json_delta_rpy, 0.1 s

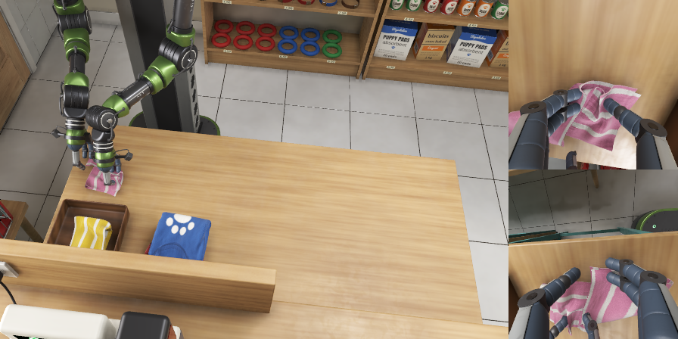R 489 -95 21, 14 2 -99, -99 -6 -14, 36, tips 0 -27 146, 12 26 147, -12 26 146. L 529 21 19, -3 -1 -100, 99 14 -3, 31, tips 0 23 145, 12 -25 146, -12 -25 146. Base. Camera 1303 588 1356, -55 -6 -83, -17 99 4

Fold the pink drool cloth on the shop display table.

{"right": {"grip": 0.30}, "left": {"position": {"x": 0.4, "y": -0.2, "z": 3.4}, "grip": 0.31, "thumb": {"thumb_x": 0.0, "thumb_y": 1.9, "thumb_z": 0.5}, "index": {"index_x": 0.0, "index_y": -1.5, "index_z": 0.5}, "middle": {"middle_x": 0.0, "middle_y": -1.6, "middle_z": 0.1}}}
